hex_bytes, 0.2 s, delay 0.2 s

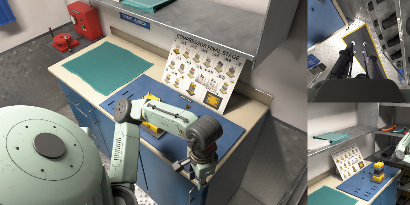R 83 724 367, -1 100 0, 31 0 -95, 30. Base. Camera 912, -6 70 71, 100 9 0

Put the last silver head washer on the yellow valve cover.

97668F9167F780B762BFF800800800
